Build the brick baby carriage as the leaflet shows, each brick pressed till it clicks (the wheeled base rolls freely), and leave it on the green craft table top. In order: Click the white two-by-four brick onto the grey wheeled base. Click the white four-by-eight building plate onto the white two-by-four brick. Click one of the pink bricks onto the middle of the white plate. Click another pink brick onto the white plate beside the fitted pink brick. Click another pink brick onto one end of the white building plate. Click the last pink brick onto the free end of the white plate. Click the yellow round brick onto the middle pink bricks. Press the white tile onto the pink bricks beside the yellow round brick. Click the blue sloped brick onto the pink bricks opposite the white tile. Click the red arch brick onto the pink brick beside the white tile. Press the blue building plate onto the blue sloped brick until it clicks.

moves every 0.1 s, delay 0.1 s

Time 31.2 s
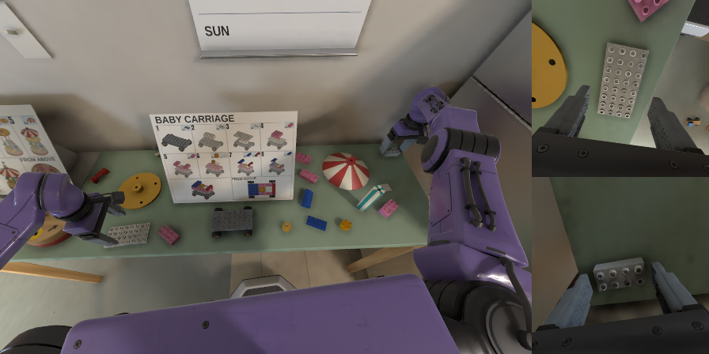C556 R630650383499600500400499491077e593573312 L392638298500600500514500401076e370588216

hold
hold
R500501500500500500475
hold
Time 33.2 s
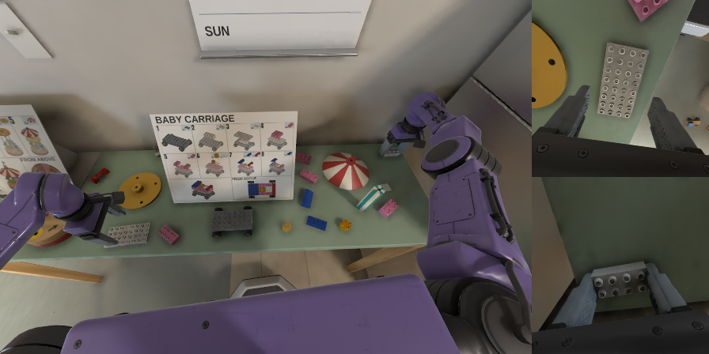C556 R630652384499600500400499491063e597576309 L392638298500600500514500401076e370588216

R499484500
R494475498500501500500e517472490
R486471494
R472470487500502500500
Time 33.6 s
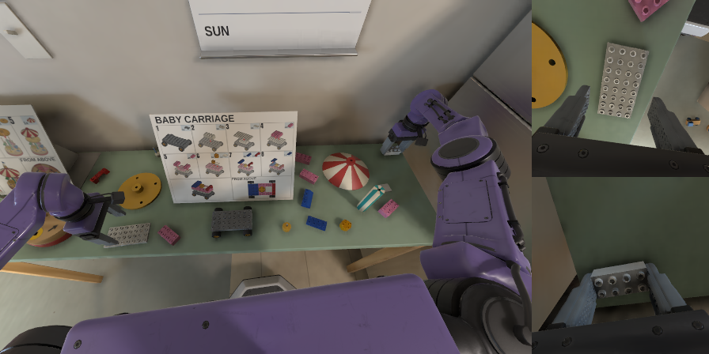C556 R630649384500600500400500491063e600573308 L392638297500600500514500401076e370588216

R457471480
R445473474
R438476470500501501500e519457471
R435480468499501501500e513464474
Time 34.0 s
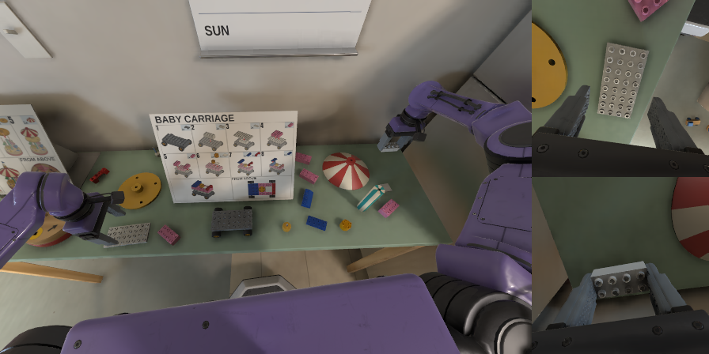C556 R619640379500600501400500493063e608557300 L392638298500600500514500401076e370588216

R434483467e508470479
R434486467499501500500e503473483
R434487467499501500500e498475488
R434488467e494476491
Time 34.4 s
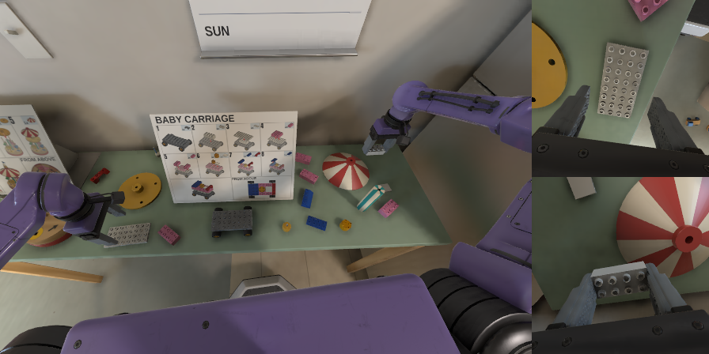C556 R599634369500600501400500494063e612546292 L392638298500600500514500401076e370588217

R433489467499501501500e490476495
R434491467e487477498
R434493467499501501500e483477501
R434494466e479478504
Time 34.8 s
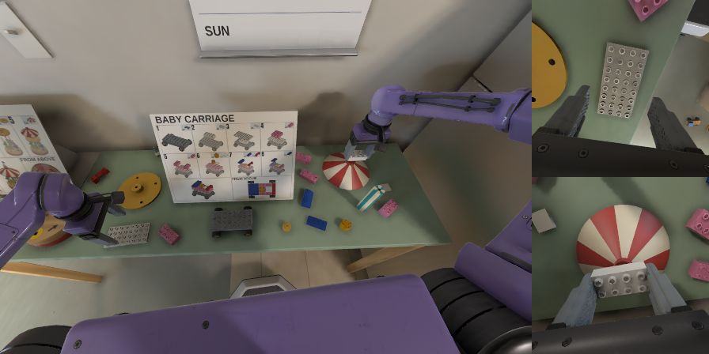C556 R575630358500600501400500495063e608537290 L392638298500600500514500401076e370588216

R433495466499501500500e475478506
R433496466e472479508
R433496466e468480509
R433498466e465481510
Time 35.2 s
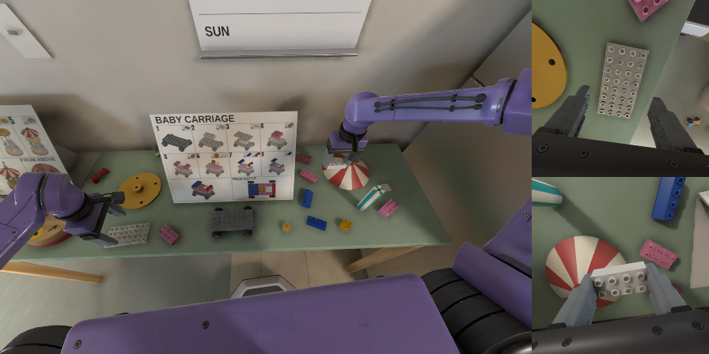C556 R557628349500600501400500495063e602531291 L392638298500600500514500401076e370588216

R433499467500501501500e461483511
R433501467e458484511
R433502467e454486511
R433503466e451489511
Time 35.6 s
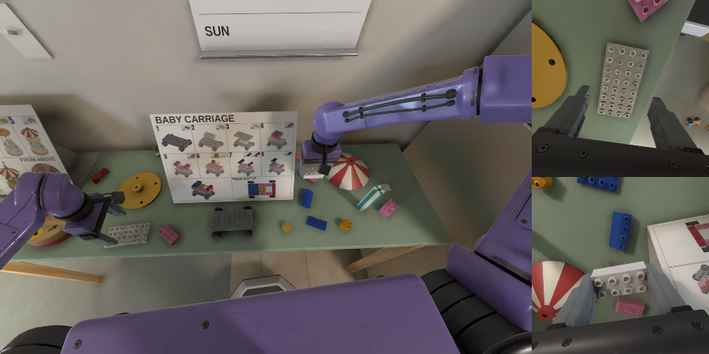C556 R536628338500600501400500496063e590525295 L392638298500600500514500401076e370588216

R433504467e448491511
R433505467e446494510
R432506468e444497508
R432508468e442500506
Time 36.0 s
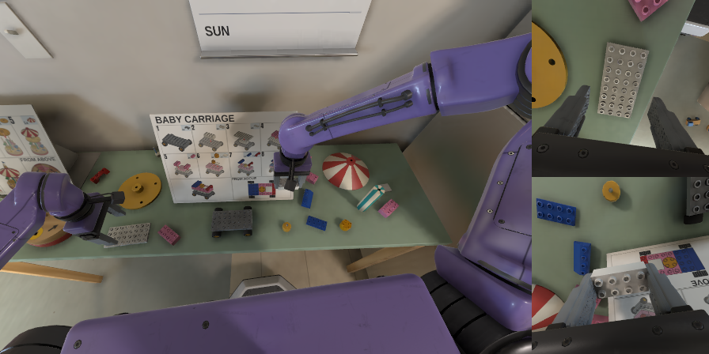C556 R516629328500600501400500497063e575522298 L392638298500600500514500401076e370588216

R431509468e441504504
R432512468e440507502
R434514469e441511500
R440517472e445513499
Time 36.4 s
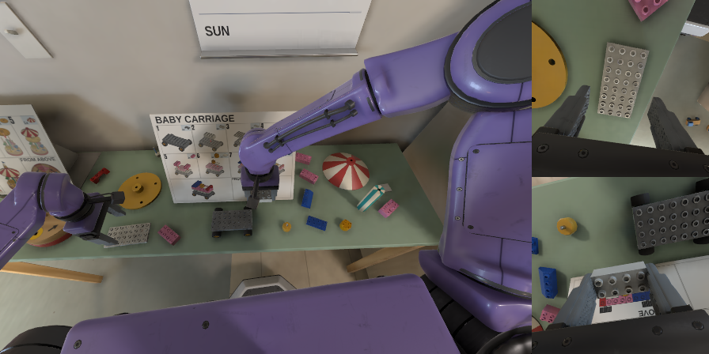C556 R492631317500600501400501496063e552523299 L392638298500600500514500401076e370588216

R449519475e451515499
R462521481
R475521487
R487517493
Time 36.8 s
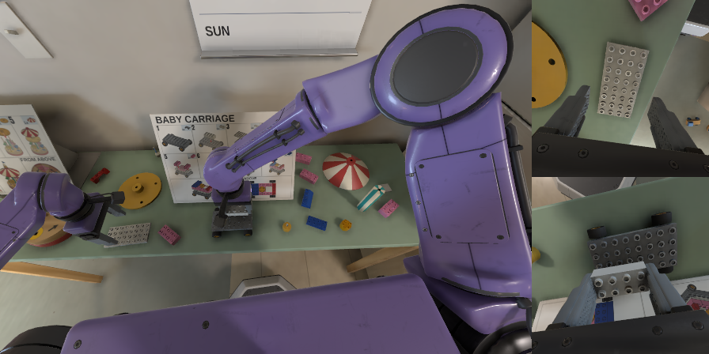C556 R478637310500600500400500496063e540526299 L392638298500600500514500401076e370588217

R494512497
R498507499
R499504499
R500502500
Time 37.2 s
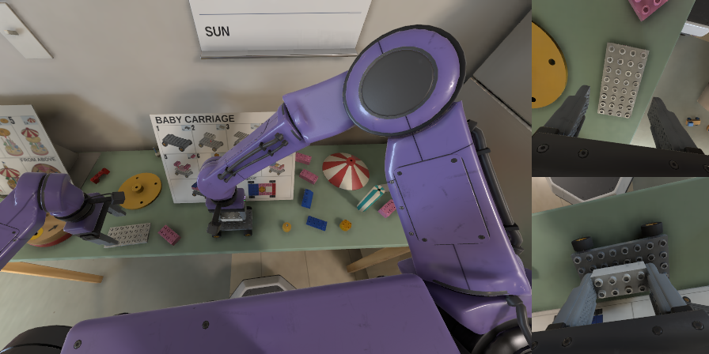C556 R475641308500600500400500496063e536529299 L392638298500600500514500401076e370588216

hold
hold
hold
R499500497500499500500
R497501495500498500500
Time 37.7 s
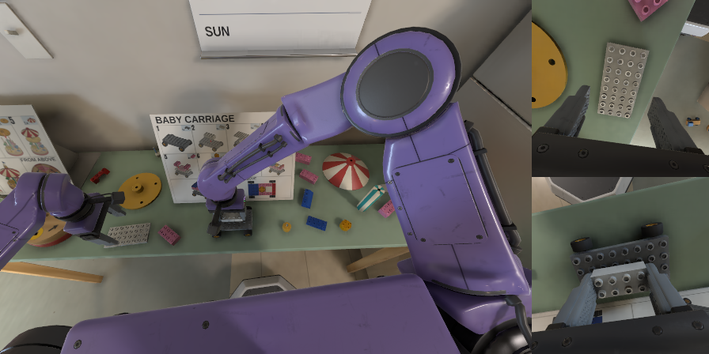C556 R475642308499600500400500496063e535529299 L392638298500600500514500401076e370588216

R497502495
R498504498
R499504500
R500505500
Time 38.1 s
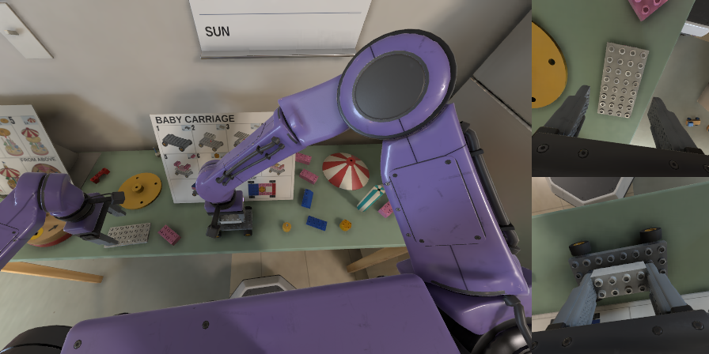C556 R474643307500600500400500495063e534529299 L392638298500600500514500401076e370588216

hold
R501503498
R501504499
R501507499
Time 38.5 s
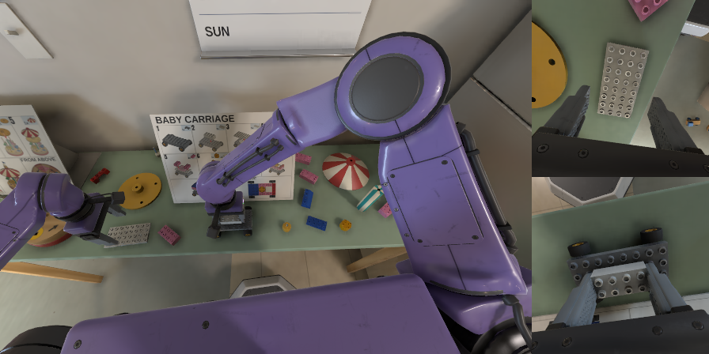C556 R474644307499600500400499495063e534530299 L392638298500600500514500401076e370588216

R501509500
R501512500
R501514500499500499500
R501515500498500499500
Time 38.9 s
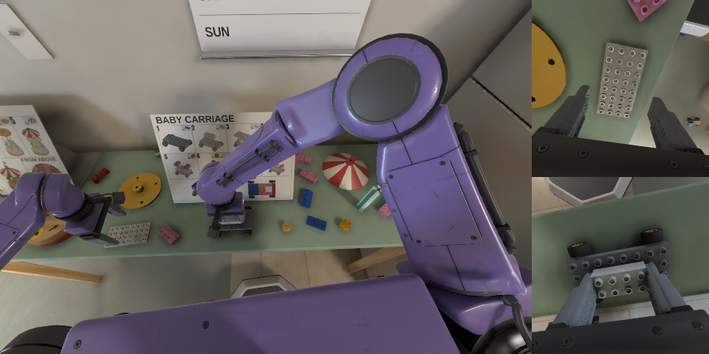C556 R474644308499600501400499495063e533530299 L392638298500600500514500401076e370588217

R501512500499500499500
R502512500501500500500
R502511500501500500500
R502511500500500500500
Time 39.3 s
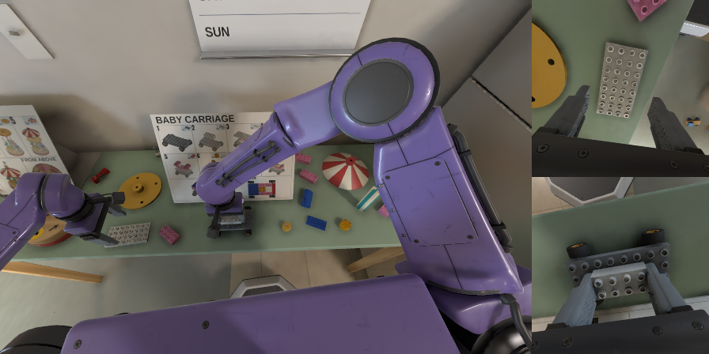C556 R473645308500600500400500495063e533531300 L392638298500600500514500401076e370588217

R501507500
R501502500
hold
R501501500
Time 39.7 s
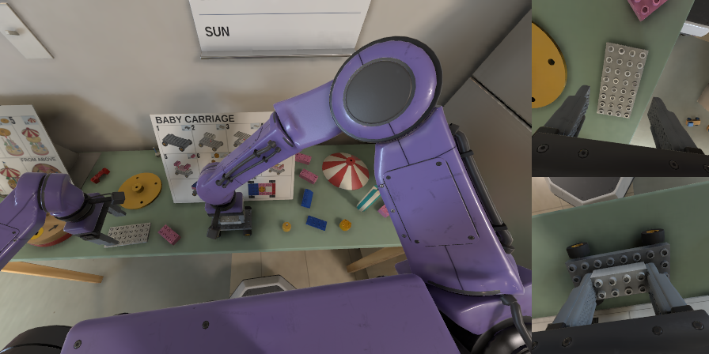C556 R474645307500600500400500495063e533530299 L392638298500600500514500401076e370588217

hold
hold
hold
hold
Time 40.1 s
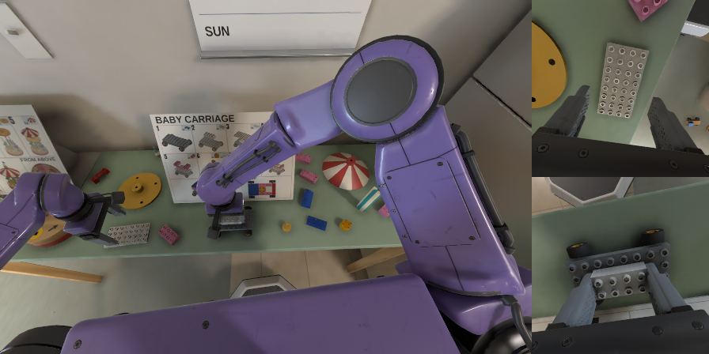C556 R474645307500600500400500495063e533530299 L392638298500600500514500401076e370588216

L499512500
L499523500500500501500
L499533500
L499536500
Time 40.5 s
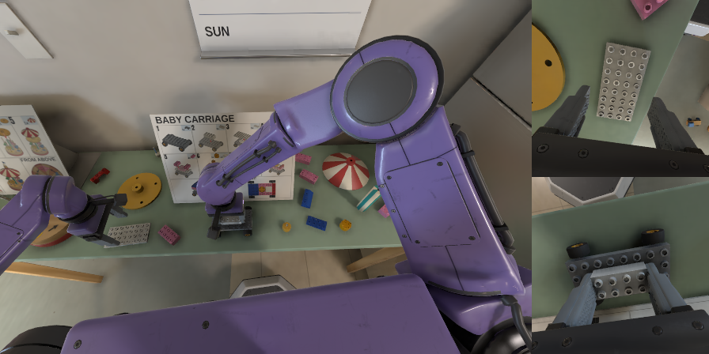C556 R474645307500600500400500495063e533530299 L391642298500600500514500401076e370588216

L499533499500501500500
L500527499
L500518500
hold
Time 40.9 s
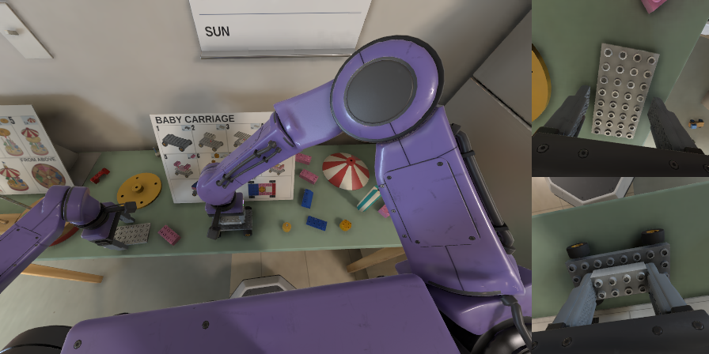C556 R474645307500600500400500495063e533530299 L391652297500600500514500401076e370589217

hold
R501501500500500500513 L500501500500500500476
hold
hold
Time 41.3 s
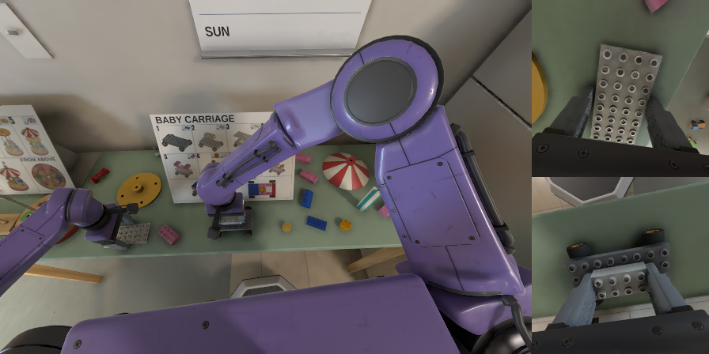C556 R474645307500600500400500495076e533530299 L391654298500600500514500401063e370589217

hold
hold
hold
R500492500e507498502
R500482500500499500500 L500498500
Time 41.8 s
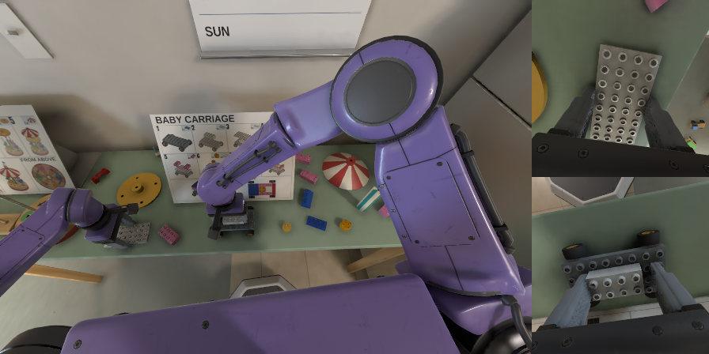C556 R474645307500600500400500495076e533530299 L391654297500600500514500401063e370589217

R502471501500497500500 L500491500
R505463502500494500493 L502482500
R513458506500489500500 L507475502
R521456511500485500493 L515472504
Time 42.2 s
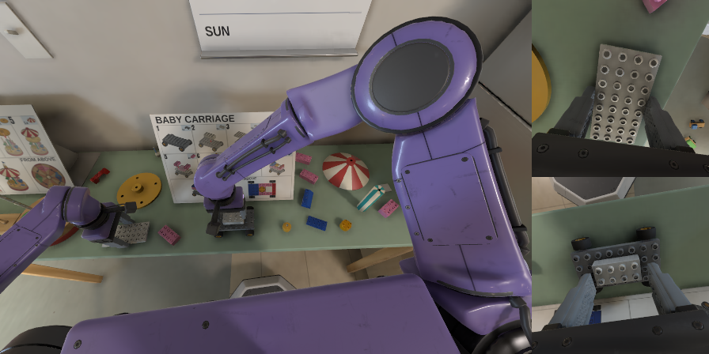C556 R475636307500600500400500491069e537527298 L391651297500600500514500401063e371589217

R532459519500481500500e551489505 L529473509500501500500
R542465526499479500493 L543475513500502500500
R551474531499478499500 L554479516
R557481535499478499495 L561482517e498415562
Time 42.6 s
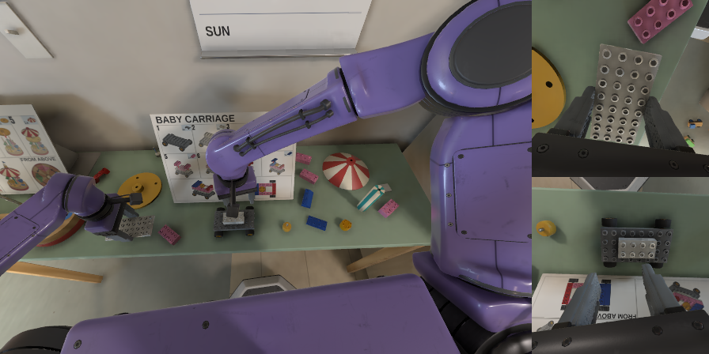C556 R487622315499600500405499469054e557522300 L403642301499600500512500401063e368577226

R562488535500479499500 L565486518500501500500e510416571
R563492535500481499497 L570489518
R565495533500482499500e561515499 L572491519500502498500
R565497533500483499500e559518496 L572491520500502498500
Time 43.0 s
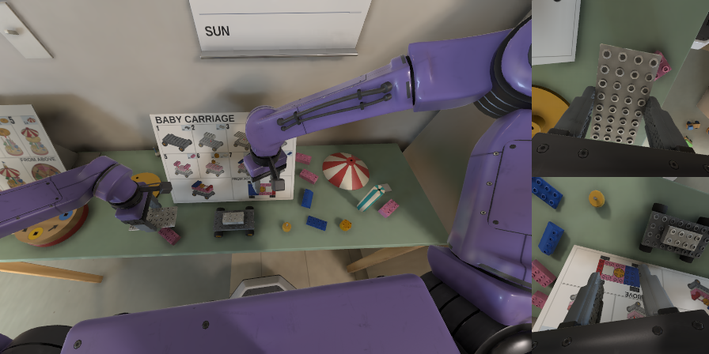C556 R503619324499600500413499451046e571524300 L420638306497600500511500401063e369557243

R565499534500484499500e557520494 L572490520500502498500
R565500535500484499500e552521492 L572490520
R563500537500484499500e546522491 L572490519501502498500
R561500540500483499500e539523492 L571491519501502498500
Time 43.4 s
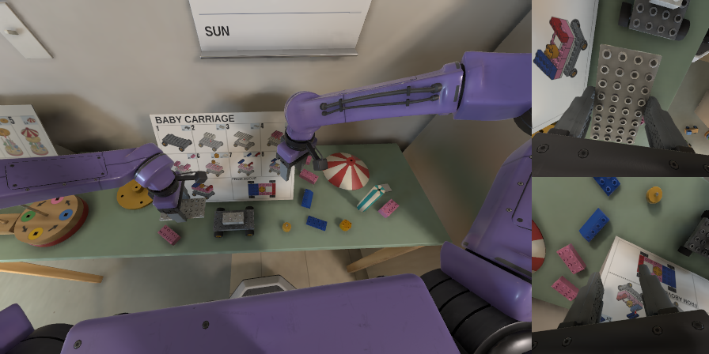C556 R525618336499600500425499434046e593531298 L444634313498600499509500400063e383545268

R556499545500482499500e530523495 L570493519
R550497551500481499500e519522501 L567496519500502499500
R540497556500480499500e506520509 L559501517500502499500
R529499559500480499500e494519516 L549507514
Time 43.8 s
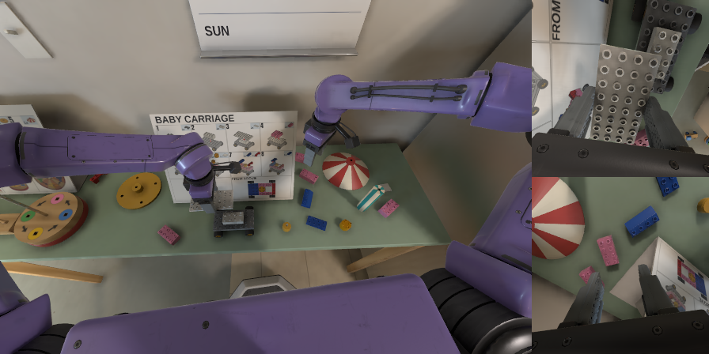C556 R540617349499600500437499422046e601537297 L462632319498600500508500400063e394543280

R516504557500481499500 L534513509
R505512551501483499500 L520516506500501499500
R495522542501485499500 L510514503
R488532533501488500500 L504510502
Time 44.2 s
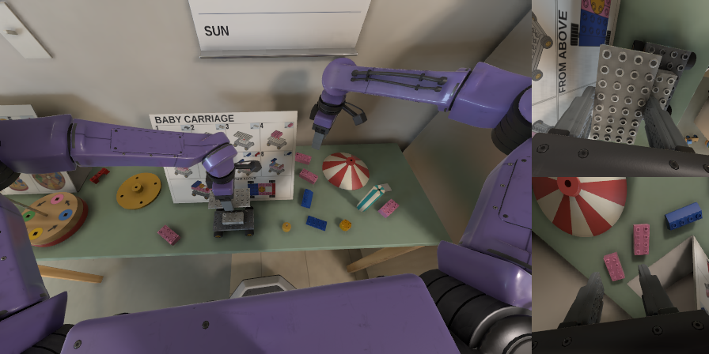C556 R545619366500600499454499411046e597542302 L473636321499600499506500400063e405545289

R485540524501491500500 L501507500
R484544515501494500500e481525518
R486540508501496500500 L500502500
R488532503
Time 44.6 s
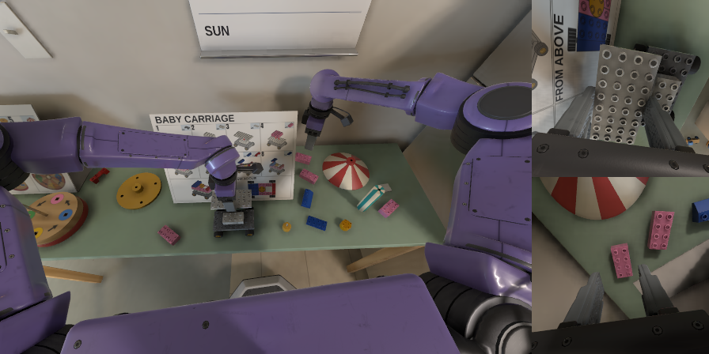C556 R541630374500600499463499407046e590549309 L474638322499600500506500400063e406546290

R493520501
R496511500
hold
hold
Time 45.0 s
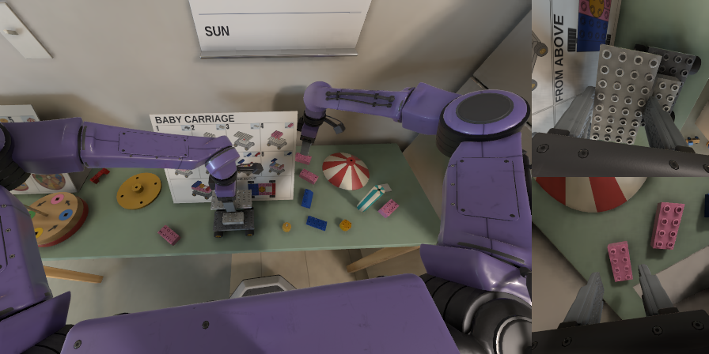C556 R539637375500600500464500407046e587554312 L474638322499600500506500400063e406547290

hold
hold
L501500490
L502499481
L504499471
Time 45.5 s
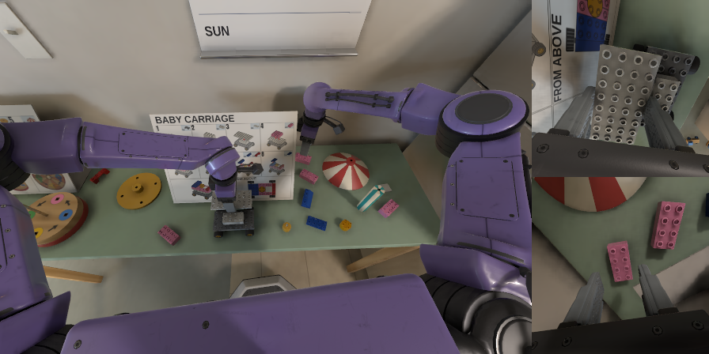C556 R539637374500600500464500407046e587554312 L474638321499600500506500400063e406547290

L504499467
L504499468
L503500473
L502501483
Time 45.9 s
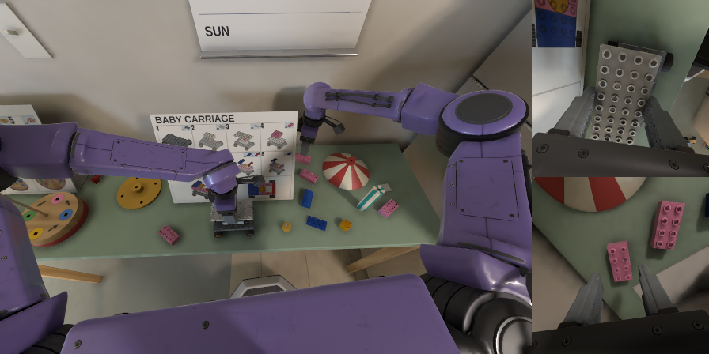C556 R539637375500600500464500407046e587554312 L475638311499600500506500400063e405545289

L501502491
L501502497
hold
hold
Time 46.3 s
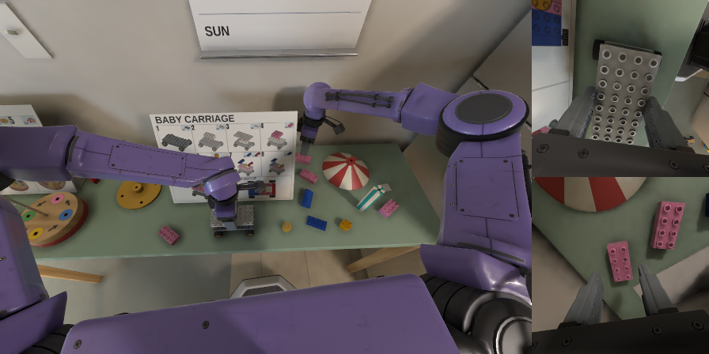C556 R539637375500600500464500407046e587554312 L476639308499600500506500400063e404545289

hold
L500501500
L500502500
L499503500
L500503500
L500503499
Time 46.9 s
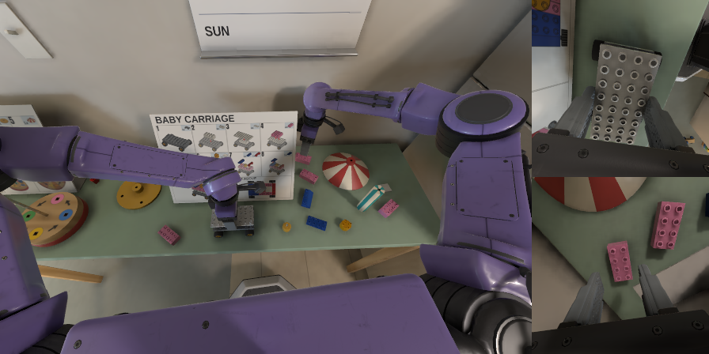C556 R539637375500600500464500407046e587554312 L476639308499600500506500400063e405545289

L500503498
L500504499
L500507499500501500500
L500510499
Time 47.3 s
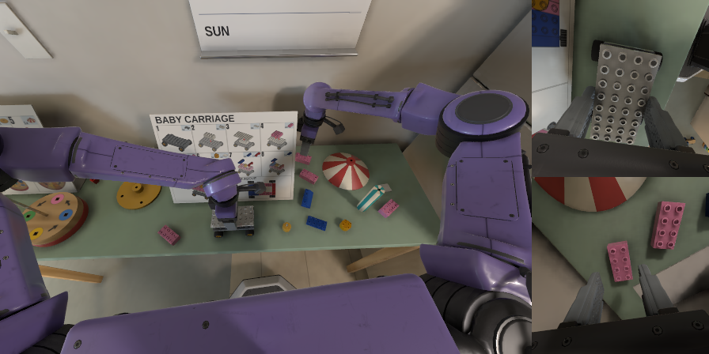C556 R539637375500600500464500407046e587554312 L476640308499600500506500400063e405546289

L499512499
L499514499
L498513499499500499500
L498512499499500500500
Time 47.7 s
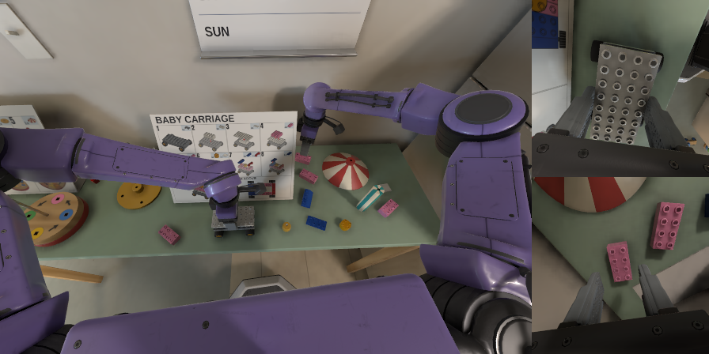C556 R539637375500600500464500407046e587554312 L476641308499600501505501400063e405546290

L498511499499500501500
hold
L499509499
L499505499499500500500
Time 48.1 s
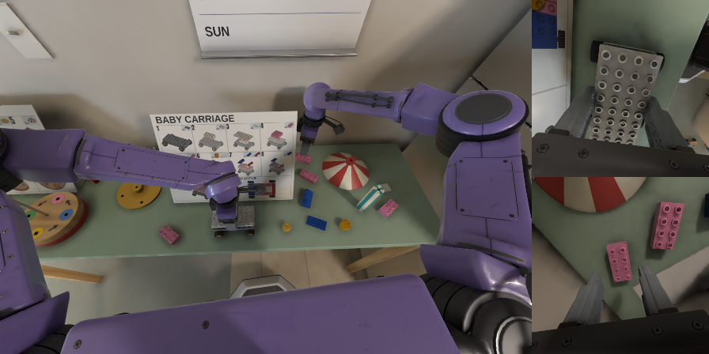C556 R539637375500600500464500407046e587554312 L476642308499600501505501400063e405547290

L499502499
L498501499
L499501499
hold
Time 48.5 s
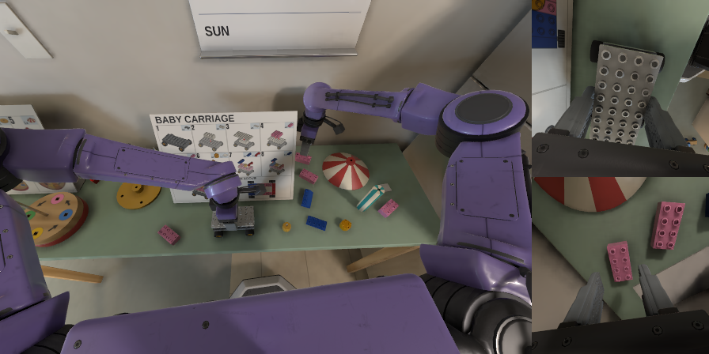C556 R539637375500600500464500407046e587554312 L476642308499600501505501400063e405546290

hold
hold
hold
R500511500
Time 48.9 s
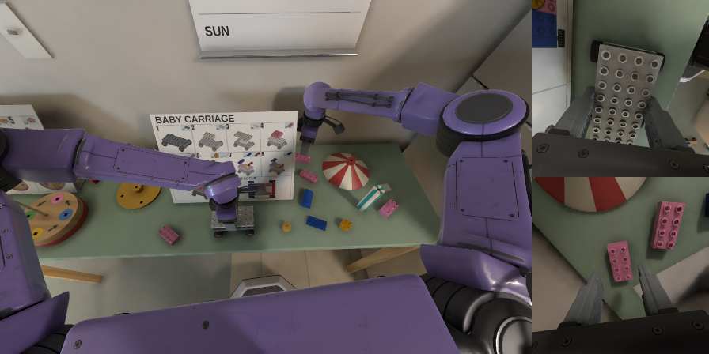C556 R539637375500600500464500407046e587554312 L476642308499600501505501400063e405546290

R499522500500501500500
R499533500
R499535501
R500532500
